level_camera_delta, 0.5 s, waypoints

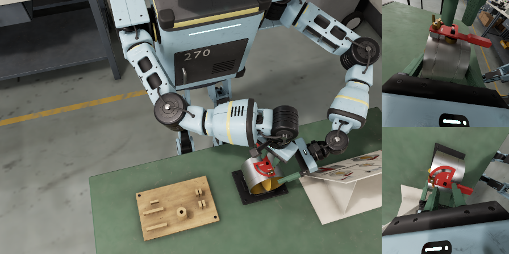R 228 907 460, 0 100 2, -72 -1 69, 31. L 263 990 468, -89 38 -23, -25 -1 97, 90. Base. Camera 1097, -2 84 54, 100 2 0

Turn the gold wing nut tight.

R504500465500500500492 L500500500500500500490 B500500500
